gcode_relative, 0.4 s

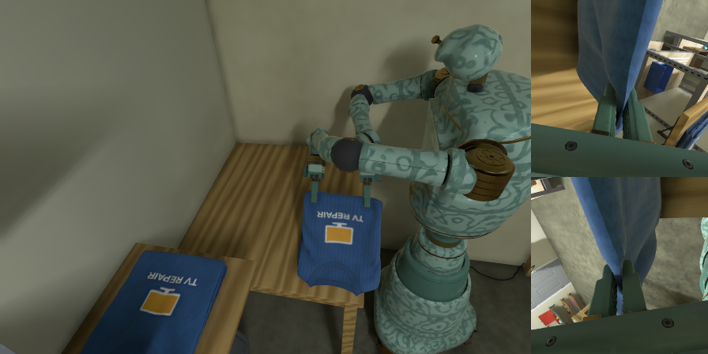R 294 104 213, -7 67 -74, -1 -74 -67, 8. L 473 106 213, 1 67 -74, 0 74 67, 9. Base. Camera 331 932 1042, 27 -72 -64, -96 -25 -12

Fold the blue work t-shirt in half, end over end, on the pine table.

T1 G91 G1 X0.0 Y0.5 Z-0.1 A0.0 B0.0 C0.0 S7.2
T2 G91 G1 X0.0 Y0.5 Z-0.1 A0.0 B0.0 C0.0 S7.4
M100 (base) 0.0 -11.9 0.0
